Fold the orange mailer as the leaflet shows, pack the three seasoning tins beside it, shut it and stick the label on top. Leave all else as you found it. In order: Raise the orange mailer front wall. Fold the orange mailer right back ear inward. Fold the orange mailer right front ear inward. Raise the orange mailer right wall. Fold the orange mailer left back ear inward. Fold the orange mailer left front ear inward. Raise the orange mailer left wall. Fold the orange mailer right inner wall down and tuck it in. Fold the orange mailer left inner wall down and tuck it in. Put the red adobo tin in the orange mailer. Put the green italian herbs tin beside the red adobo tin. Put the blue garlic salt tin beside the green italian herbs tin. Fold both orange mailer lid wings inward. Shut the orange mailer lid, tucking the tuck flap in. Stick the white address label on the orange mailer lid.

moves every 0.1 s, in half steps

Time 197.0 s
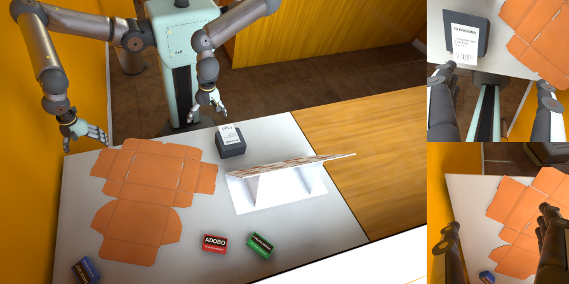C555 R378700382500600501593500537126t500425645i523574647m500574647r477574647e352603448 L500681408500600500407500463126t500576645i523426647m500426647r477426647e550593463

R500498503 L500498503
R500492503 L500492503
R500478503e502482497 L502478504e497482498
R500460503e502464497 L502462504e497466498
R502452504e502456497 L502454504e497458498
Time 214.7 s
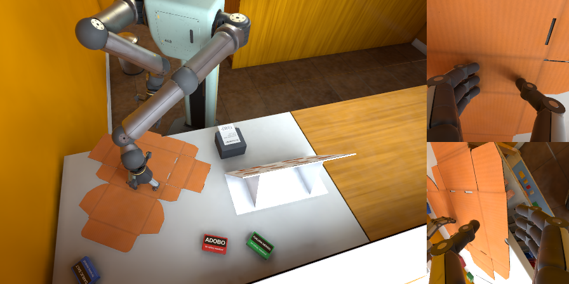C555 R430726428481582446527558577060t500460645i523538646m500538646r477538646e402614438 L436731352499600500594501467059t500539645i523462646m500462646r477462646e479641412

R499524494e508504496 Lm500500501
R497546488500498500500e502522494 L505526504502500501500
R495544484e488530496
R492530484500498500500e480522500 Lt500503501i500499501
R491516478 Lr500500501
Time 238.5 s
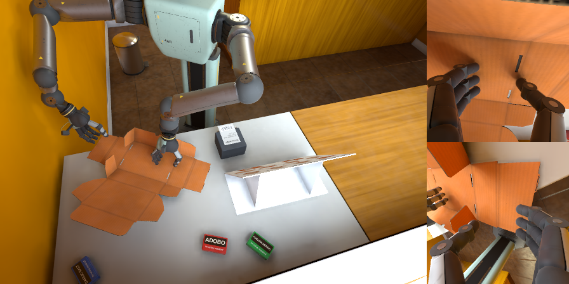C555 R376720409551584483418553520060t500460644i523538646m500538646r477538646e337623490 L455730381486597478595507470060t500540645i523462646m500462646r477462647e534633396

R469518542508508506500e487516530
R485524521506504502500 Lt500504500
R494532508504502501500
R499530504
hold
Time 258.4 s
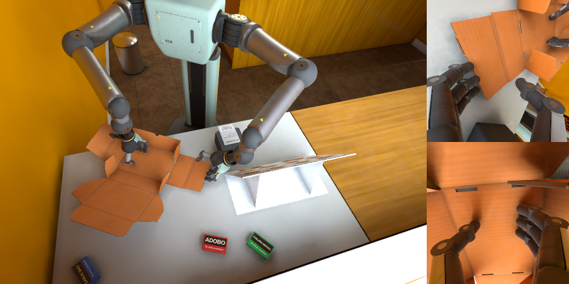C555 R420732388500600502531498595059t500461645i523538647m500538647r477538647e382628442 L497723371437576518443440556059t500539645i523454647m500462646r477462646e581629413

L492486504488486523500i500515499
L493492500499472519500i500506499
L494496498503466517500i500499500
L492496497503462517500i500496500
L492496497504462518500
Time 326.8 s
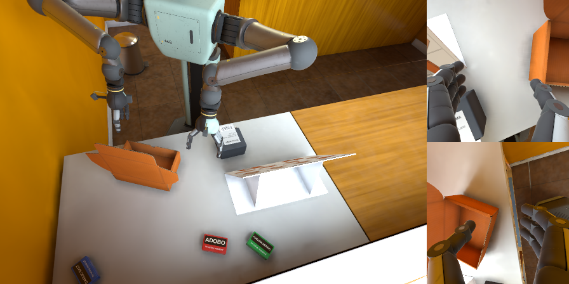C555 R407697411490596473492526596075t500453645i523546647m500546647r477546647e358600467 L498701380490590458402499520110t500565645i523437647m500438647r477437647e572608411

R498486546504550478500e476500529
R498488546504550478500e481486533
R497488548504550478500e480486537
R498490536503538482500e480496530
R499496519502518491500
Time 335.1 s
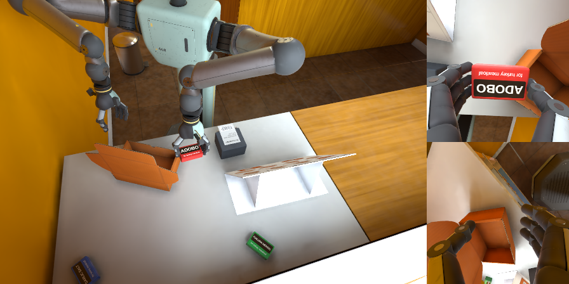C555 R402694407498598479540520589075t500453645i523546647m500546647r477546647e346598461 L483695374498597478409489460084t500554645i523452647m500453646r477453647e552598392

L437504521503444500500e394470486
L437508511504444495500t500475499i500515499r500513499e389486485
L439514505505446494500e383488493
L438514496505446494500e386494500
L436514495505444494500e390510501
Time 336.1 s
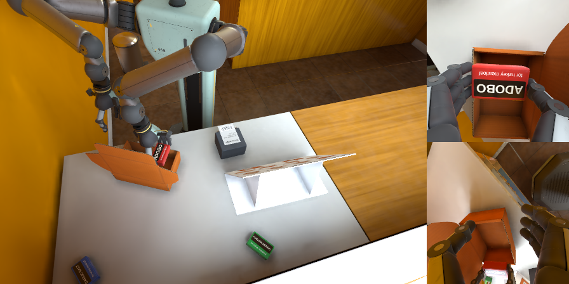C555 R401694407498598479540520589075t500453645i523546647m500546647r477546647e346598461 L453702375524597495476500403084t500554645i523452647m500453646r477453646e501597391

hold
hold
hold
hold
L503498500
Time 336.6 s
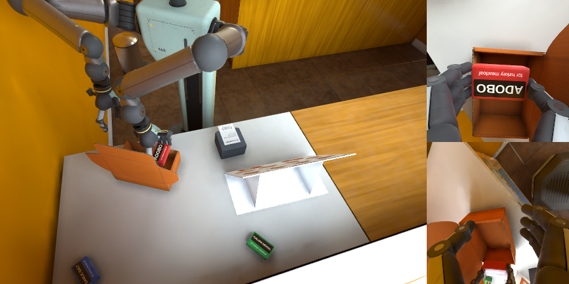C555 R401694407498598479540520589075t500453645i523546647m500546647r477546647e346598461 L453702375523597495476500403084t500554645i523452647m500453646r477453646e501597391

hold
L503498500
hold
hold
L504522485
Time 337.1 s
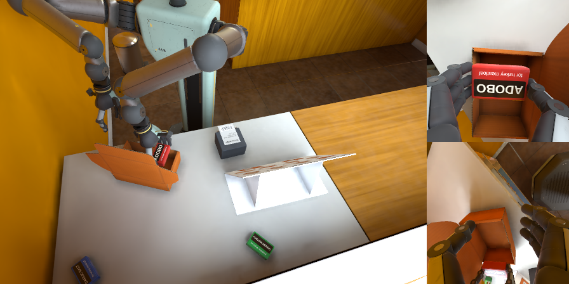C555 R401694407498598479540520589075t500453645i523546647m500546647r477546647e346599461 L453702374523597494476500403084t500554645i523452647m500453646r477453646e501597391

L504546471
L503558472
L501556481
L502558491
L502556497
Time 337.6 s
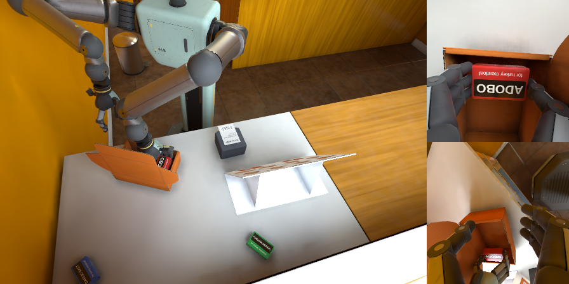C555 R401694407498598479540520589075t500453645i523546647m500546647r477546647e346598461 L454718369524597495476501403084t500554645i523452647m500453646r477453646e498607388

L502550501
L502544501
L502536501
L502526501
L502512501
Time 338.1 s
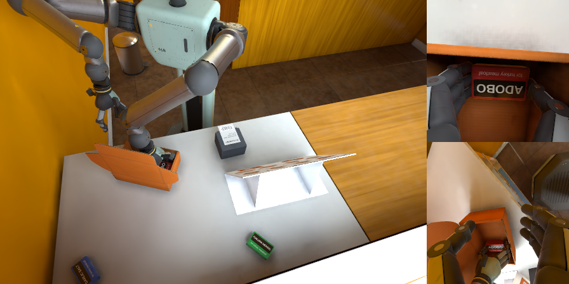C555 R401694407498598479540520589075t500453645i523546647m500546647r477546647e346598461 L453729368523597495476500403084t500554645i523452647m500453646r477453646e496615387

hold
hold
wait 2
L502500501t500487501i500507500m500507500r500506500
L502502501t500499500i500500501m500500501r500500501
Lt500501500i500499500m500499500r500499500
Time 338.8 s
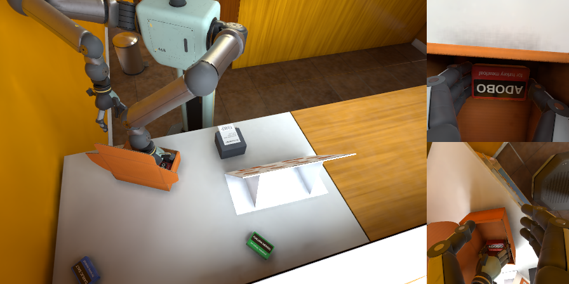C555 R401694407498598479540520589075t500453645i523546647m500546647r477546647e346598461 L453729368523597495476500403087t500556645i523451647m500451647r477451647e496615387

L503500502
Lt500501500i500499500m500499500r500499500
L503492502i500499500m500499500r500499500
L503458502t500504500i500495500m500495500r500495500e500470507
L502420504t500506500i500492500m500492500r500492500
L502402507t500503500
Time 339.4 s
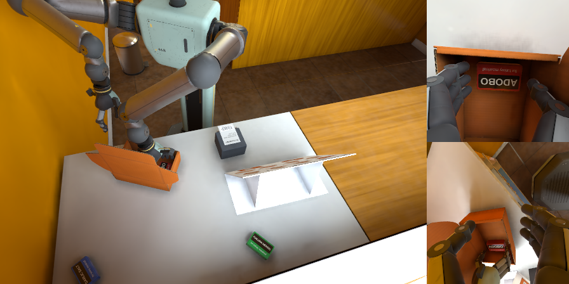C555 R401694407498598479540520589075t500453645i523546647m500546647r477546647e346599461 L453718369523597494476500403098t500561645i523445647m500445647r477445647e497609388

L504402511t500501500i500496500
L509412522t500498500
L517426535500500500500
L529444539498502506500
L545460536498504513500
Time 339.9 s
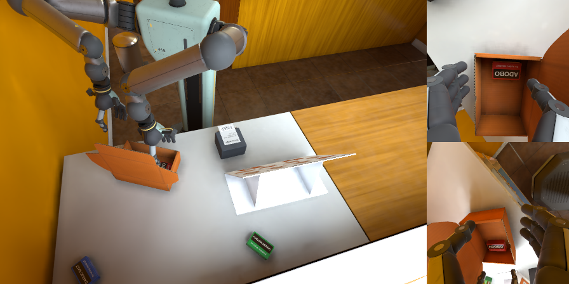C555 R401694407498598479540520589075t500453645i523546647m500546647r477546647e346599461 L458698376520598493475498403099t500559645i523442647m500443647r477443647e507595391

L568472533497508520500e620474496
L585480533495510526500e650482502
L594482535495512531500e672498513
L589484534496510529500e671514524
L553490522499506519500
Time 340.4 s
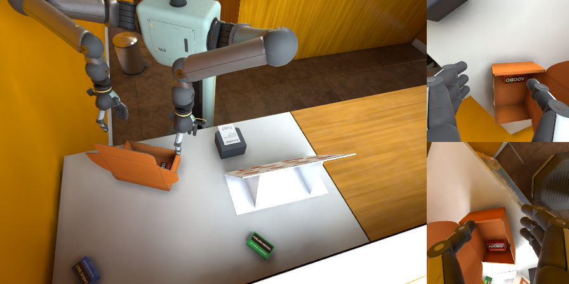C555 R402694407498598479540520589075t500453645i523546647m500546647r477546647e346599461 L479693385494599488469486406099t500559645i523442647m500443647r477443647e548592393

L517496510
hold
hold
hold
hold
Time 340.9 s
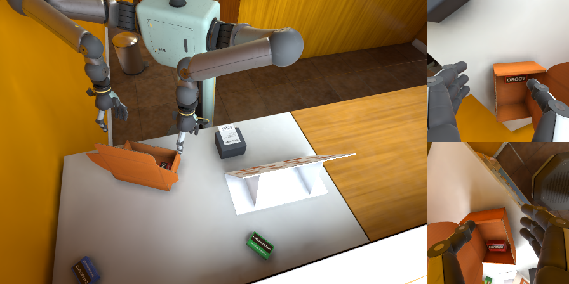C555 R401694407498598479540520589075t500453645i523546647m500546647r477546647e346599461 L479693385493599488468487406099t500559645i523442647m500443647r477443647e553593395

hold
L502498504
hold
hold
hold
hold
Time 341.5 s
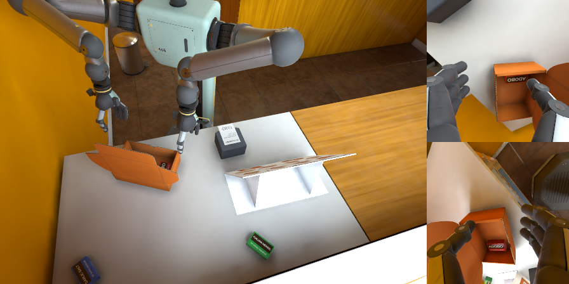C555 R401694407498598479540520589075t500453645i523546647m500546647r477546647e346599461 L480693385493599488468487406099t500559645i523442647m500443647r477443647e553593395

B500500502
B500500506
B500500513
B500500521
B500500529
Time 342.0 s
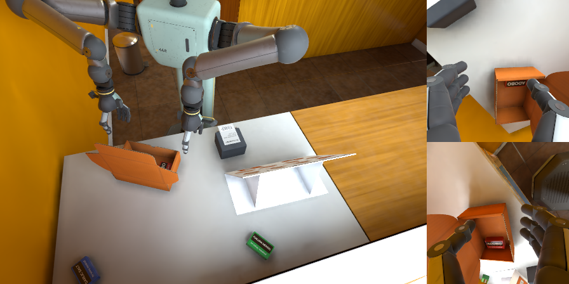C555 R406694403499598479536520591075t500453645i523546647m500546647r477546647e348599457 L485693386494599488473487405099t500559645i523442647m500443647r477443647e557593398

B500500536
B500500542
B500500548
B500500554
B500500559
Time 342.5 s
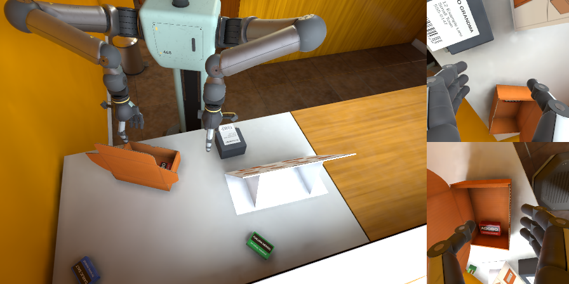C555 R425694393503598479519520596075t500453645i523546647m500546647r477546647e358599436 L506693389496599487490487401099t500559645i523442647m500443647r477443647e573593413

B500500564
B500500569
B500500574
B500500577
B500500580
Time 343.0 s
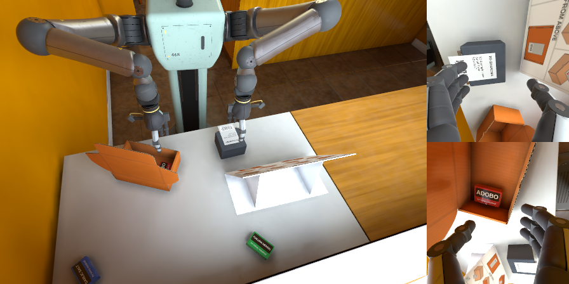C555 R457694383508598481492520598075t500453645i523546647m500546647r477546647e379599408 L535693402500599486517487402099t500559645i523442647m500443647r477443647e593593442

B500500581
B500500583
B500500584
B500500584
B500500583
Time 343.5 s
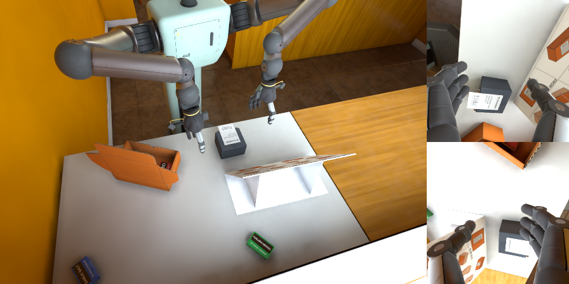C555 R495694384514598484462520590075t500453645i523546647m500546647r477546647e413599383 L564693426504599487547487413099t500559645i523442647m500443647r477443647e606593481

B500500582
L499498502 B500500581
B500500579
B500500577
B500500571
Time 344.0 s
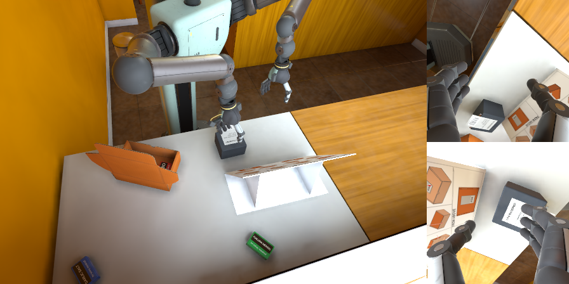C555 R529694395518598489437520575075t500453645i523546647m500546647r477546647e452599370 L583693455508599489570487430099t500559645i523442647m500443647r477443647e607593522

B500500568
B500500563
B500500559
B500500552
B500500546
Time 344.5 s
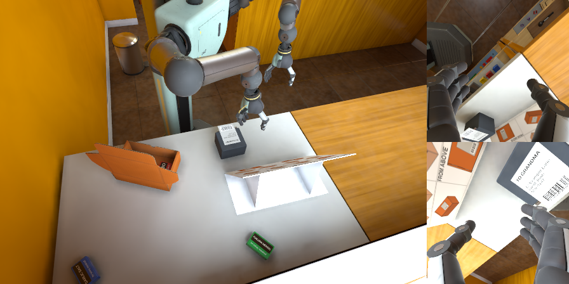C555 R551694409520598493422520560075t500453645i523546647m500546647r477546647e483599368 L590693480510599491584487448099t500559645i523442647m500443647r477443647e599593552

B500500540
B500500534
B500500526
B500500519
B500500512
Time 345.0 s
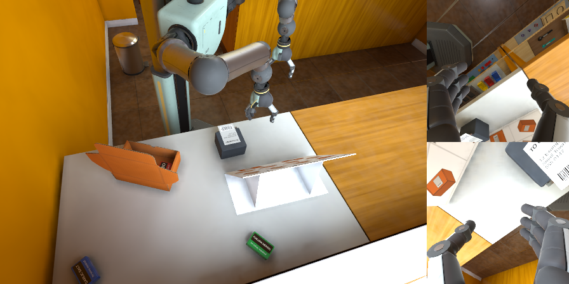C555 R561694418520598495416520551075t500453645i523546647m500546647r477546647e499599370 L592693493511599492589487457099t500559645i523442647m500443647r477443647e592593566

hold
hold
hold
R497476460504518491500
R498452422511538481500
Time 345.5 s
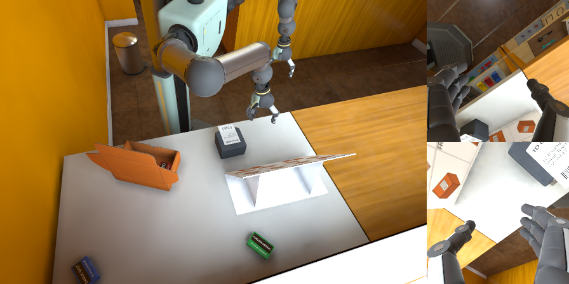C555 R561691413524597495422522559075t500453645i523546647m500546647r477546647e496599368 L592693493511599492589487457099t500559645i523442647m500443647r477443647e592593567

R496442405514546478500
R495444402512546477500
R499444407512544477500e405522477
R501444408511544478500
R501444408511546478500
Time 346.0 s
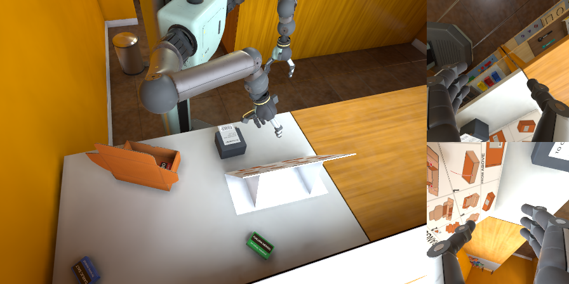C555 R562676386542591493459526588075t500453645i523546647m500546647r477546647e468605359 L592693493511599492589487457099t500559645i523442647m500443647r477443647e592593567

R498446409511546478500
R499444410511544478500
R499444410512544477500
R499446410512546477500
R499444410511546478500e469508502
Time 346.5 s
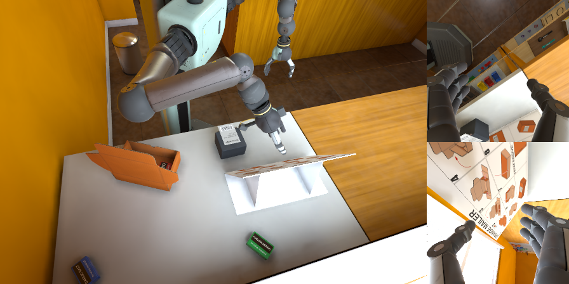C555 R562661361555582483505518598075t500453645i523546647m500546647r477546647e453613358 L592693493511599492589487457099t500559645i523442647m500443647r477443647e592593567

R499444410511544478500
R499446410513544480500
R497456406517546480500
R498470402522544484500
R495496399530538490500
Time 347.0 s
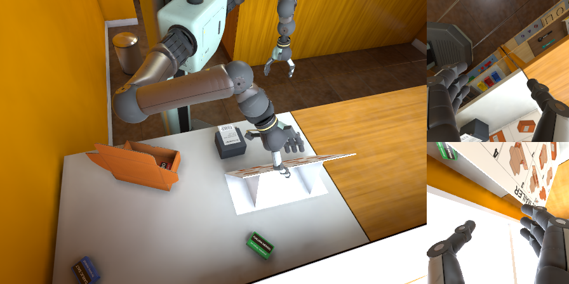C555 R562651334558577473545497589075t500453645i523546647m500546647r477546647e450614358 L592693493511599492589487457099t500559645i523442647m500443647r477443647e592593567

R491518401536530495500
R486540405543524499500e527492497
R485556412545518503500
R484566421541512505500
R482574427534508508500
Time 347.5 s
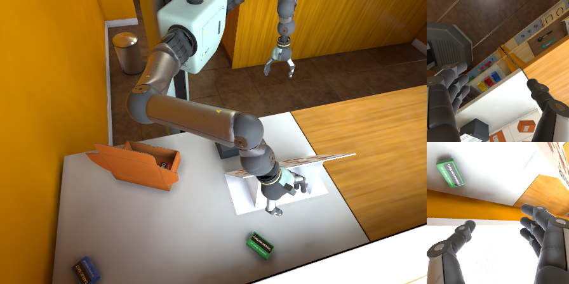C555 R558666310552585495561467572075t500453645i523546647m500546647r477546647e459613357 L592693493511599492589487457099t500559645i523442647m500443647r477443647e592593567

R480578436522506511500
R478584446508502513500
R474592458494498515500
R469596467483494517500
R469594475474492518500
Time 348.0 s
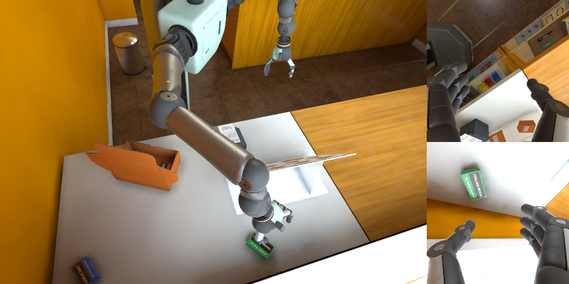C555 R552691297540592494564476573075t500453645i523546647m500546647r477546647e472617357 L592693493511599492589487457099t500559645i523442647m500443647r477443647e592593567

R470596480470490517500e486526495
R470598483469490519500e488524496
R472590484470490517500
R482554491480494510500
R493516500
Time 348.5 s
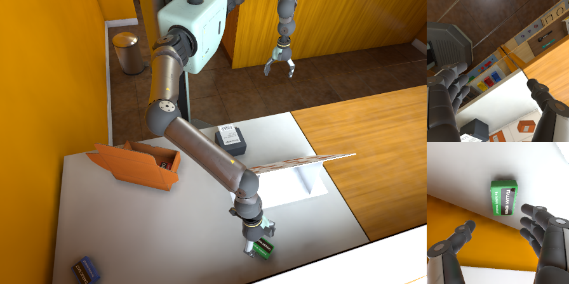C555 R545712292528593476559502580075t500453645i523546647m500546647r477546647e469624356 L592693493511599492589487457099t500559645i523442647m500443647r477443647e592593567

hold
hold
R500496503
R503502502502500501500t500502500i500499500m500499500r500498500
R520532503505504504500t500506500i500495500m500495500r500495500
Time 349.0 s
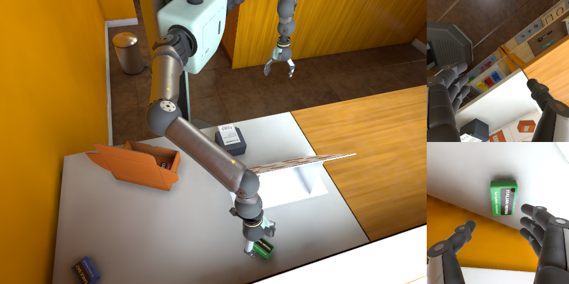C555 R546713292528593477560502580074t500453645i523546647m500545647r477545647e469624356 L592693493511599492589487457099t500559645i523442647m500443647r477443647e592593567

R535560503509508504500t500509500i500492500m500492500r500491500
R526564505508506503500t500511500i500489500m500489500r500489500
R509552504t500512500i500489500m500489500r500489500
R496542502t500501500i500499500m500499500r500499500
R496536502t500509498i500495499m500495499r500495499
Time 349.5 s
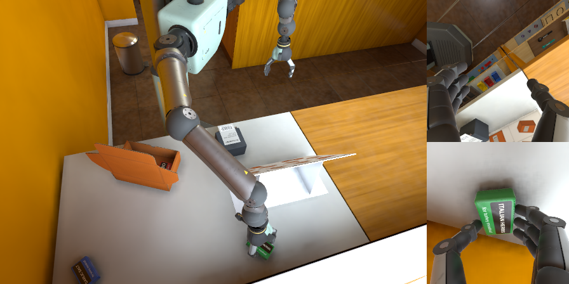C555 R550729292525595480563500578054t500464645i523535647m500536647r477534647e481631357 L592693493511599492589487457099t500559645i523442647m500443647r477443647e592593567

R498524503t500515497i500492499m500492499r500493499
Rm500490499r500490499
Rt500515497i500492499m500491499r500490499
Rt500516497i500492499
Rt500517496m500491498r500490498
Rt500518496i500491498r500489498
R498496503
R496464502t500520495i500490498m500490498
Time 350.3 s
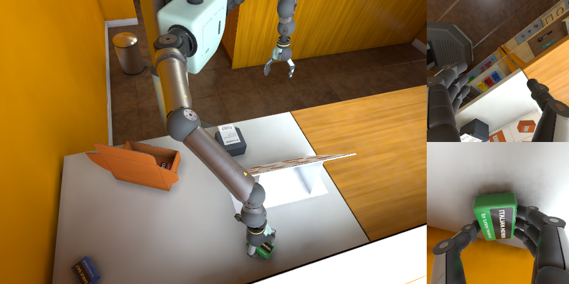C555 R550730292525595480563500578050t500465644i523533646m500533646r477534647e482633357 L592693493511599492589487457099t500559645i523442647m500443647r477443647e592593567

R496428502
R498406506501498498500t500522495m500489498r500488498
R500400513502496497500
R506398522506492495500t500523494i500489498m500488498r500487498
R514398528512488491500
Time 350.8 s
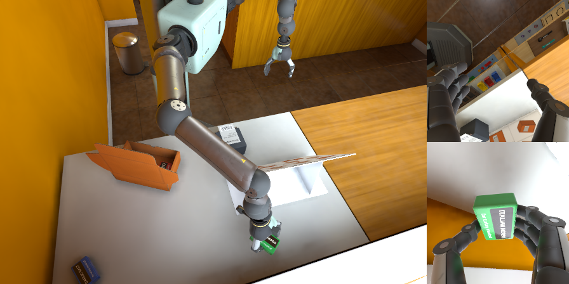C555 R551708294528594483560496580050t500465645i523533646m500533647r477534647e476623356 L592693493511599492589487457099t500559645i523442647m500443647r477443647e592593567

R518400533513486490500t500525493i500488498m500487498r500486497
R519400534513484490500
R520398537514484488500t500526492i500487497m500486497r500485496
R520400537514484488500
R519402539513484490500t500528491i500486497m500485496r500484496
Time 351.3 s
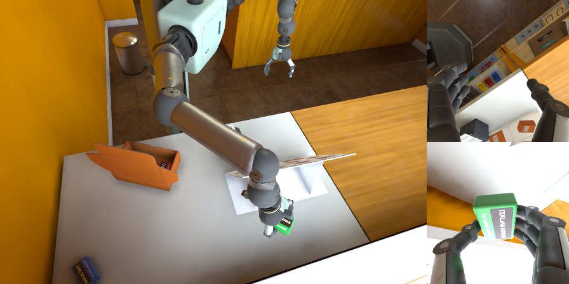C555 R556681303540592499547480586050t500465644i523533646m500533647r477533646e475614358 L592693493511599492589487457099t500559645i523442647m500443647r477443647e592593567

R521402543511484488500
R519408551507486490500t500530491i500485497m500484497r500483497e506460512
R516416562504488491500e483460510
R513426577499490492500t500531489i500484496r500482496e460474503
R509438589495492494500t500532489m500483496e446490500
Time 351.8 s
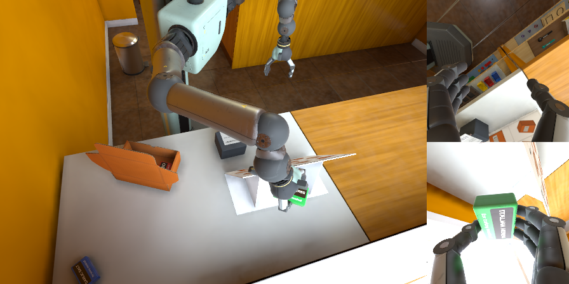C555 R562658318547588509534472590050t500466644i523533646m500533647r477533646e471605360 L592693493511599492589487457099t500559645i523442647m500443647r477443647e592593567

R507448598490494493500e442502497
R507460602489496494500i500483497m500482496r500481496e451506499
R505478604488502499500e463506500
R504494605489508502500
R501518603492516504500
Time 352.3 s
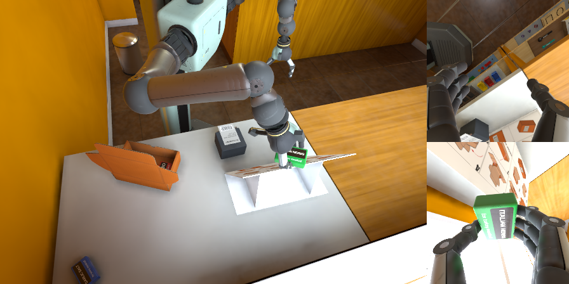C555 R564650344550587500534481592049t500466644i523533647m500533647r477533646e458606359 L592693493511599492589487457099t500559645i523442647m500443647r477443647e592593567

R497542598497524508500e502496501
R496560586500530510500e516484505
R495570581500532513500e532482504
R494574575500532513500e549484504
R494574575502534514500e564484505
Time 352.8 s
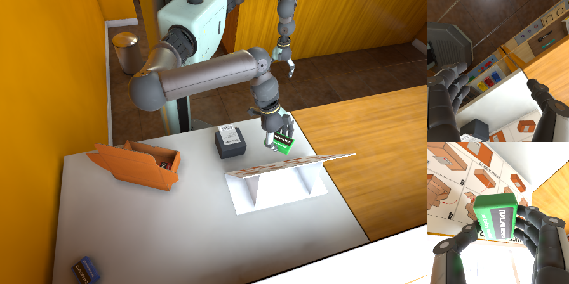C555 R563667367539591486559488580049t500466644i523533647m500533647r477533646e464603360 L592693493511599492589487457099t500559645i523442647m500443647r477443647e592593567

R494576575503534512500e572472514
R494576575503534512500e583464522
R492574574502534514500e594472525
R492576574502534514500e603488529
R494576572502534511500e607500534
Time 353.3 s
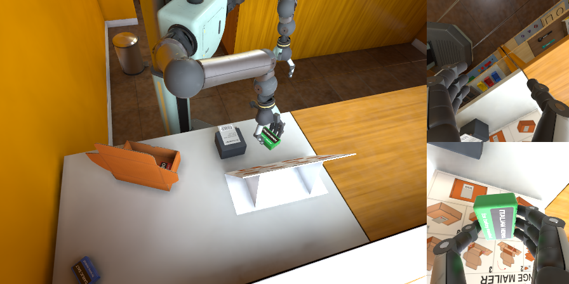C555 R561688386521595477582496557049t500466644i523533647m500533647r477533646e487597366 L592693493511599492589487457099t500559645i523442647m500443647r477443647e592593567

R494570568502532511500e603500539
R495542544502520507500e565496530
R496512515e520502510
R496498502e502502501
R496498499500500500500e503502500
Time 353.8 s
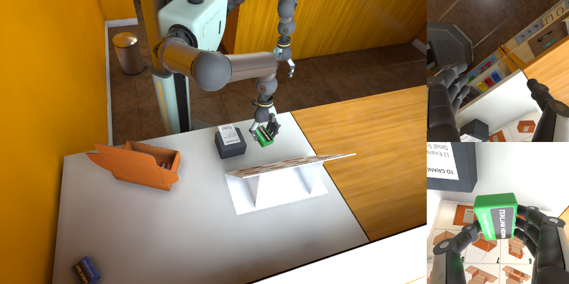C555 R560698396512596475590500544049t500466644i523533647m500533647r477533646e501596372 L592693493511599492589487457099t500559645i523442647m500443647r477443647e592593567

hold
hold
hold
hold
R499496502
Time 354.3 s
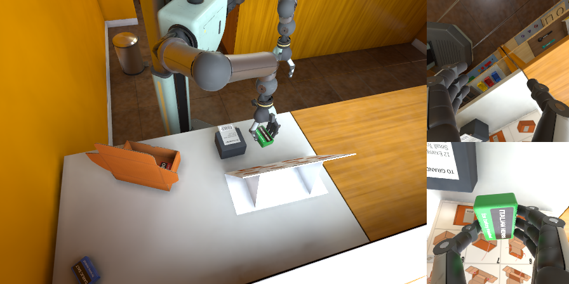C555 R560698396512596475590500544049t500466644i523533647m500533647r477533646e501596372 L592693493511599492589487457099t500559645i523442647m500443647r477443647e592593567

R500496503
hold
hold
hold
B499500498
B495499489
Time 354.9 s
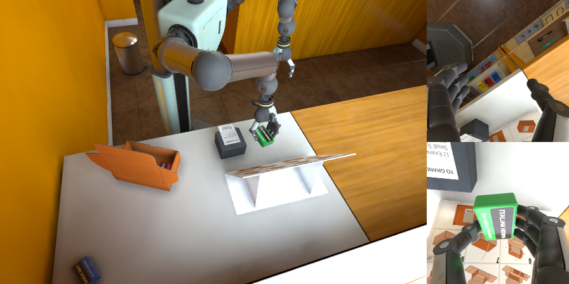C555 R560698396512596475590500543049t500466644i523533647m500533647r477533646e501596372 L592693493511599492589487457099t500559645i523442647m500443647r477443647e592593566

B490498477
B485497464
B481497453
B477497443
B473496435
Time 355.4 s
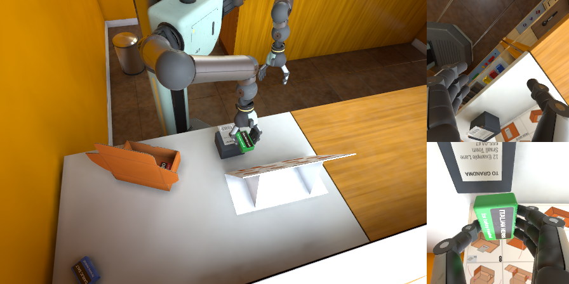C555 R535698387508596474595500530049t500466644i523533647m500533647r477533646e473596372 L581693479510599490582487444099t500559645i523442647m500443647r477443647e592593552

B470496429
B469496425
B469496423
B469496424
B470496426
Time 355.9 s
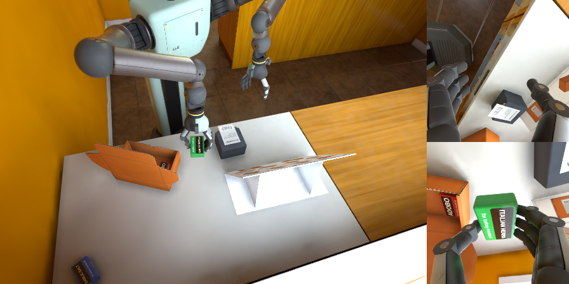C555 R485698381500596472600500502049t500466644i523533647m500533647r477533646e422596384 L555693456507599488563487424099t500559645i523442647m500443647r477443647e585593524

B472496431
B475497438
R502498501 B477497446
B482497457
B487498468
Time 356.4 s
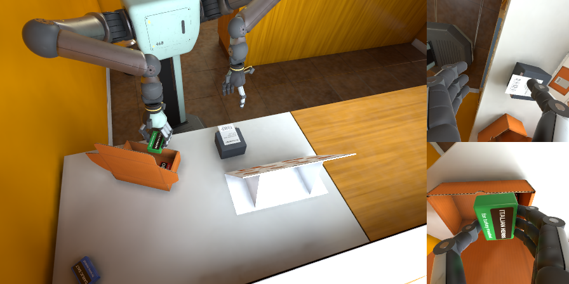C555 R446698387495596473598500480049t500466644i523533647m500533647r477533646e385596403 L530693445504599487545487412099t500559645i523442647m500443647r477443647e575593504

B492499480
B497499492
hold
hold
hold
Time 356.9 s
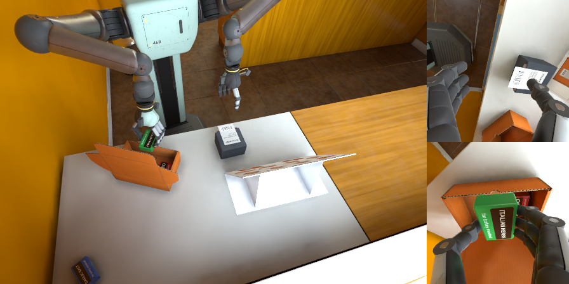C555 R440698388493596473597500477049t500466644i523533647m500533647r477533646e379596407 L527693443503599487542487410099t500559645i523442647m500443647r477443647e573593501

hold
R482512477497500500500
R469528447494500501500
R465540439494500501500
R469542447494500501500
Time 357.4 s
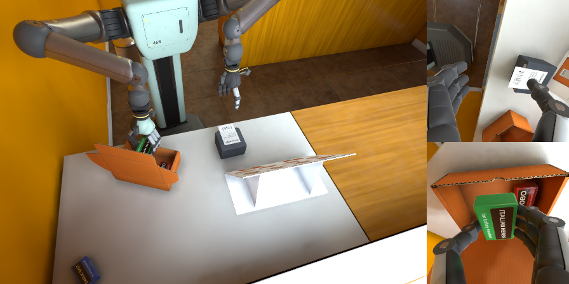C555 R435704379493595471597500477049t500466644i523533647m500533647r477533646e376601406 L526693443503599487542487410099t500559645i523442647m500443647r477443647e573593501

R478550466494500501500
R487558480
R494562491e505548484
R498564496e505554484
R500558500
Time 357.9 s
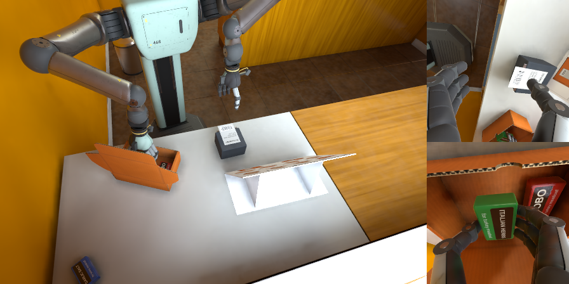C555 R432720373492595469597500477049t500466644i523533647m500533647r477533646e375612402 L526693444503599487542487410099t500559645i523442647m500443647r477443647e573593501

R499552502e503546490
R500540500e499546492
R500528503
R500512503
hold
